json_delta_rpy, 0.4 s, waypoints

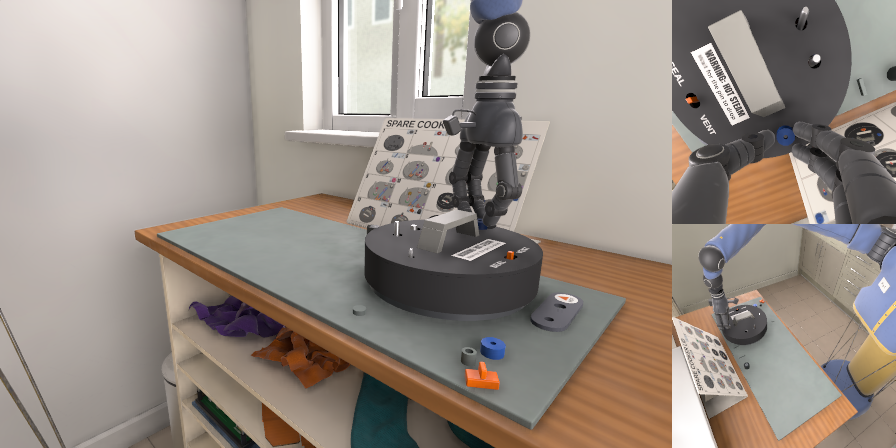R 880 -212 109, 0 3 -100, 18 98 3, 22, tips 0 -23 177, 15 21 178, -15 22 178. Base. Camera 362 -701 278, 43 86 -27, 89 -45 -1

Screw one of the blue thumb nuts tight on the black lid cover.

{"arm": {"position": {"x": 1.8, "y": -0.4, "z": 0.1}, "rotation": {"roll": 4.3, "pitch": -0.7, "yaw": 42.4}, "thumb": {"thumb_x": 0.0, "thumb_y": 0.7, "thumb_z": 0.0}, "index": {"index_x": 0.0, "index_y": 0.4, "index_z": 0.1}, "middle": {"middle_x": 0.0, "middle_y": 0.1, "middle_z": 0.0}}, "base": {"forward": 0.1, "left": 0.1, "turn_left": 0.0}}
